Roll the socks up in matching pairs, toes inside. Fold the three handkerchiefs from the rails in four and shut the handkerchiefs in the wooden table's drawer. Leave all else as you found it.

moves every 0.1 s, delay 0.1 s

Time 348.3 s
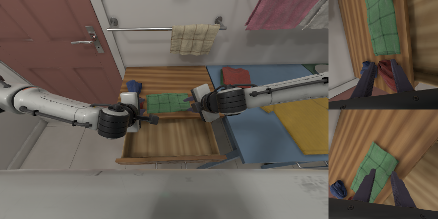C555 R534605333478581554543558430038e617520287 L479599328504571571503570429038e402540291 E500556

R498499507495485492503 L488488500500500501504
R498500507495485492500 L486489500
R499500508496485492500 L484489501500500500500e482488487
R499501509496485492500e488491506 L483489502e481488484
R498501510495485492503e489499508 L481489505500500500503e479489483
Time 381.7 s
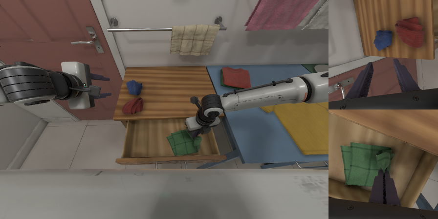C555 R544635303500600500597500525002e610532293 L444580337504570571502571430051e374527256 E500556

R488504496
R488506496
R489506496
R489506496
R489507496
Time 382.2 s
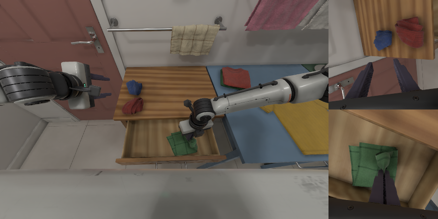C555 R537638301500600500596500526002e604535297 L444580337504570571502571430051e374527256 E500556

R490507497
R491507497
R491508497e490502505
R493507498e491503504
R495505499
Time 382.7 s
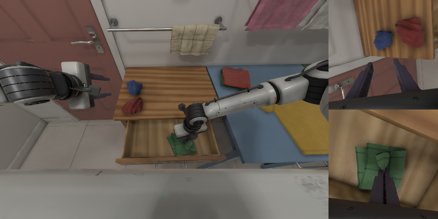C555 R532642299500600500596500526002e598538299 L444580337504570571502571430051e374527256 E500556

R497504499
hold
hold
hold
R498502499500500501500
R497505499499500503500
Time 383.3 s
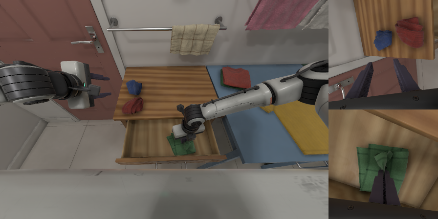C555 R531643299500600500596500526002e596539300 L444580337504570571502571430051e374527256 E500556

R496507499499500504500
R496507499499500503500
R497507499500500502500
R497507499
R499507499
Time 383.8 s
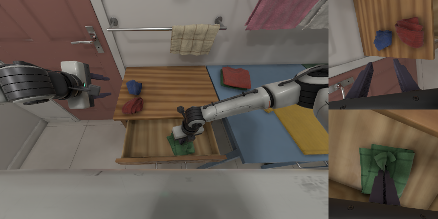C555 R529646298495600499596505526002e598541299 L444580337504570571502571430051e374527256 E500556

R499507499
R500505500
hold
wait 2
R500500500500500500510
R500500500500500500507
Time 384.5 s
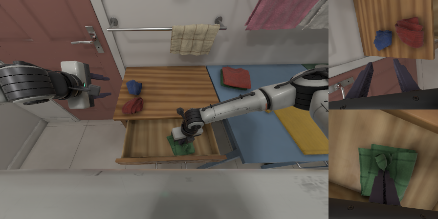C555 R528649298495600499596505526002e597543299 L444580337504570571502571430051e374527256 E500556

hold
hold
hold
hold
R500500500500500500509
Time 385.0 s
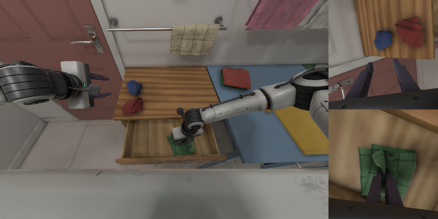C555 R529649298495600499596505526009e597543299 L444580337504570571502571430051e374527256 E500556

R498500499
R496500499500500500518
R495500499
R495500499500500500518
R495500499
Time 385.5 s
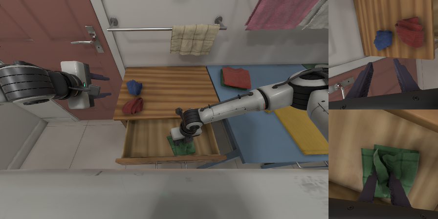C555 R527649298495600499596505526034e596544299 L444580337504570571502571430051e374527256 E500556

R495500499500500500509
R495500498
R496500498500500500509
R496499499
R495499499500500500509
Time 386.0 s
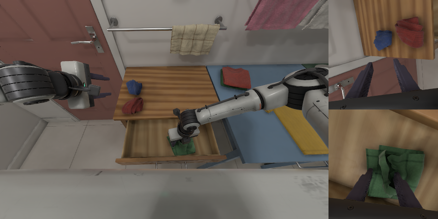C555 R524648297495600499596505526053e593544300 L444580337504570571502571430051e374527256 E500556

R495500499
R495500499500500500509
R495500499
R495500498
R495500498
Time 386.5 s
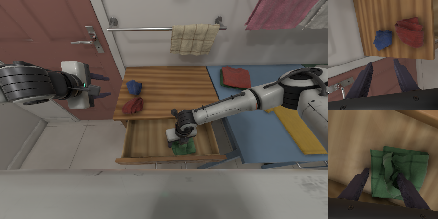C555 R522648296495600499596505526071e591545301 L444580337504570571502571430051e374527256 E500556

R495499499
hold
R499500500
hold
hold
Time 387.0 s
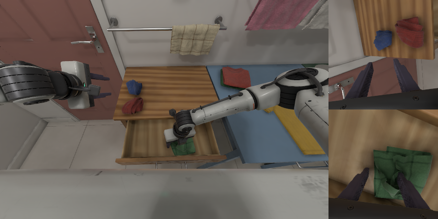C555 R520648296495600499596505526071e589545301 L444580337504570571502571430051e374527256 E500556

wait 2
R498500498
R495500497
R493499496
R493499496
R493499495
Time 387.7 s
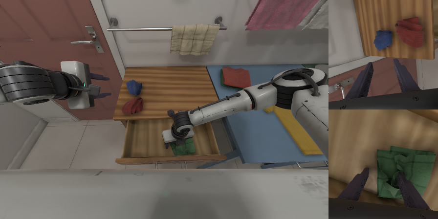C555 R518648295495600499596505526071e588546301 L444580337504570571502571430051e374527256 E500556

R493499495
R493499496
R493500496
R493500496
R494499497
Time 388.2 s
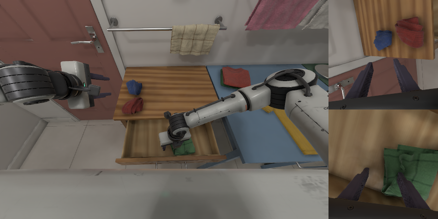C555 R514648292495600499596505526071e584547302 L444580337504570571502571430051e374527256 E500556

R497499498
R499500499
hold
hold
R498495500
R497490499
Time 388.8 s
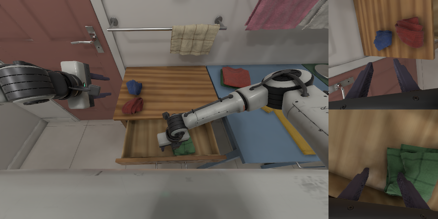C555 R513647291495600499596505526071e583547302 L444580337504570571502571430051e374527256 E500556

R497487500
R499487501
R499486504
R499486505
R499487506
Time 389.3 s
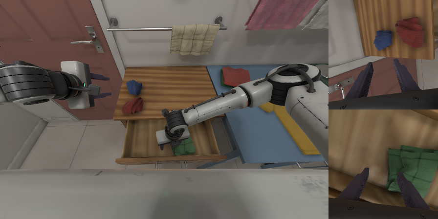C555 R512641292495600499596505526071e583544303 L444580337504570571502571430051e374527256 E500556

R499489506
R499494503e500494501
R500498501e499495501
hold
hold
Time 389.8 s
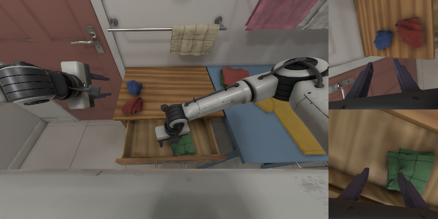C555 R511636294495600499596505526071e583540304 L444580337504570571502571430051e374527256 E500556

R506500502500500500497
R513500503500501501494
R520500504
R524501504499501500494
R526501505499501500500
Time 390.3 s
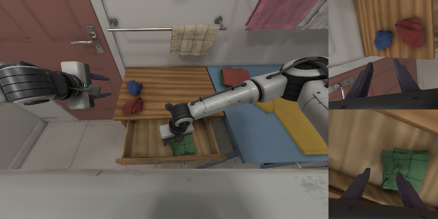C555 R516636295494600499597506525065e589539302 L444580337504570571502571430051e374527256 E500556

R525501505500501501494
R524501505500501501500
R524501505500501500496
R524502505
R523504505500501500500
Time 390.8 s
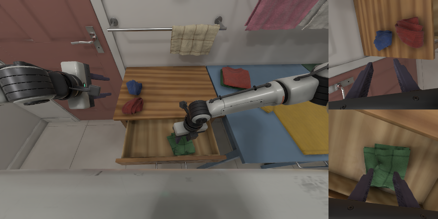C555 R530637298493600498597507523048e602537297 L444580337504570571502571430051e374527256 E500556

R523509505
R522512504
R518512503
R513510502500500500497
R507506501
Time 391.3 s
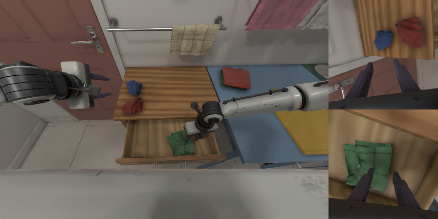C555 R542642300493600498597507522048e611538291 L444580337504570571502571430051e374527256 E500556

hold
hold
hold
hold
hold
R496503500
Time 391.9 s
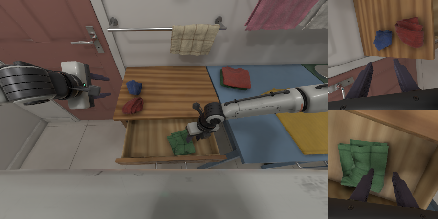C555 R543643301493600498597507522045e613538291 L444580337504570571502571430051e374527256 E500556

R493505499
R494507499
R497508499
R500509499
R500509500
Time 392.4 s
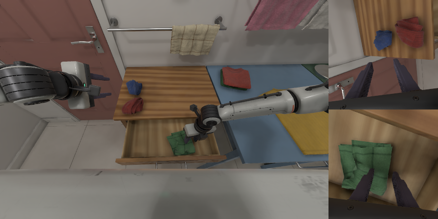C555 R541646300493600498597507522045e610541292 L444580337504570571502571430051e374527256 E500556

R500506500
hold
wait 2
R500501500
R500503500
R500505500
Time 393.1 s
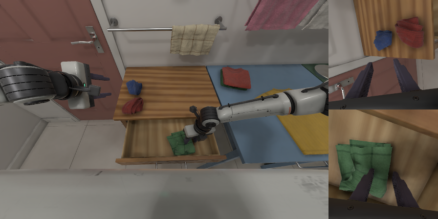C555 R541649300493600498597507522045e610542292 L444580337504570571502571430051e374527256 E500556

R500504500
R500502500
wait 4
R500501500
R500501500500500500495
hold
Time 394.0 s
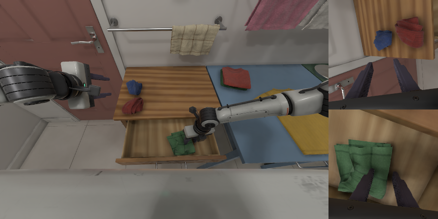C555 R541650300493600498597507522045e609543292 L444580337504570571502571430051e374527256 E500556

hold
hold
hold
hold
R500501500500500500494
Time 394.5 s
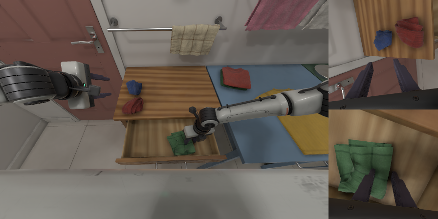C555 R541650300493600498597507522040e609543292 L444580337504570571502571430051e374527256 E500556

R498501500
R497501500500500500494
R496501499
R497500499500500500494
R496501499
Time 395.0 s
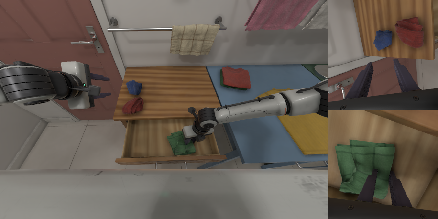C555 R540650300494600499597506522023e608543293 L444580337504570571502571430051e374527256 E500556

R497501500500500500494
R497501500
R497501499499500500494
R497501499
R497501499500500500495
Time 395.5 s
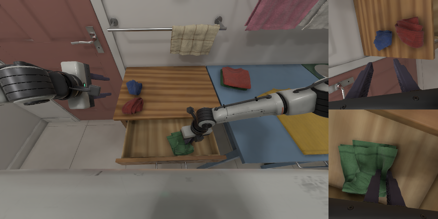C555 R539650300494600498597507522014e607544293 L444580337504570571502571430051e374527256 E500556

R497501499
R497501499
R497501499
R497501499
R497501499
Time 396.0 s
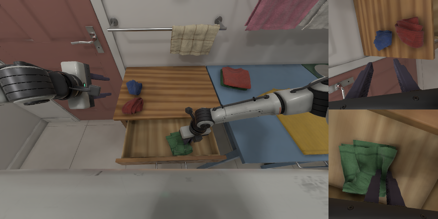C555 R537650299494600498597507522013e606544294 L444580337504570571502571430051e374527256 E500556

hold
hold
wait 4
R501499501
R503498502
R505497503500500501504
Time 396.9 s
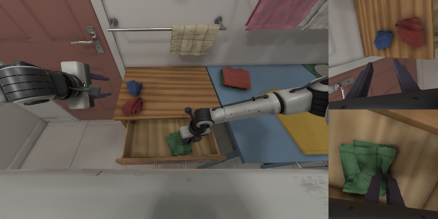C555 R537650299494600498597507522013e605544294 L444580337504570571502571430051e374527256 E500556

R508496504500501501500
R510497505500503500500
R510499505500504500500
R511500505500504500500
R512500505500505500500
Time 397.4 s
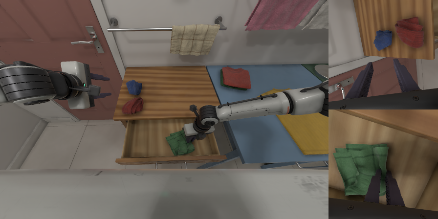C555 R541648302493600498598508518012e609542292 L444580337504570571502571430051e374527256 E500556

R512500504500505500500
R512500504500505500500
R511500503500504500500
R511501503
R512501502500501499500
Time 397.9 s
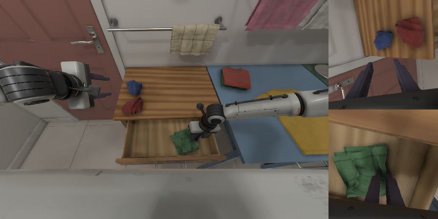C555 R548648304492600499599508510012e614542289 L444580337504570571502571430051e374527256 E500556

R512501501
R512501500
R512501500
R509501499
R506501499
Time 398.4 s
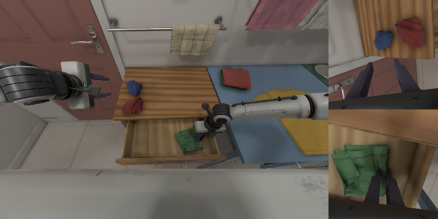C555 R554649304493600499599507509012e618541285 L444580337504570571502571430051e374527256 E500556

R503501500
hold
R500500500
hold
R500500500500500500490
R502500500
R504500501500500500512
R504500501
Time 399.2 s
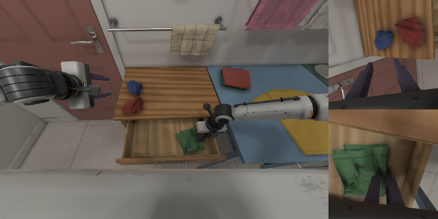C555 R556649304493600499599507509012e619540284 L444580337504570571502571430051e374527256 E500556

R503500500500500500524
R502500500
R502500500501500500513
R501499500
R500498500
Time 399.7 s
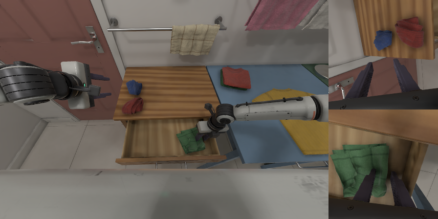C555 R557649304493600499599507509037e621540283 L444580337504570571502571430051e374527256 E500556

R500496501
R500494500
R500492500
R499490499
R499487499
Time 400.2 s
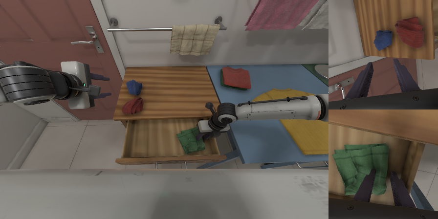C555 R557647304493600500599507509037e621539283 L444580337504570571502571430051e374527256 E500556

R499486500499500500504
R497485500
R494485500500500500508e500490502
R491483499
R490484498
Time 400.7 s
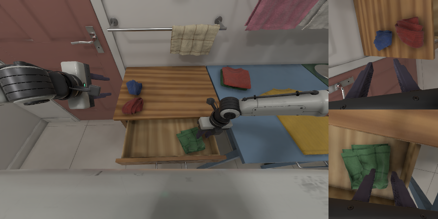C555 R556639304493600499599507509045e622535282 L444580337504570571502571430051e374527256 E500556

R493490499
hold
hold
hold
R492501501500501500500
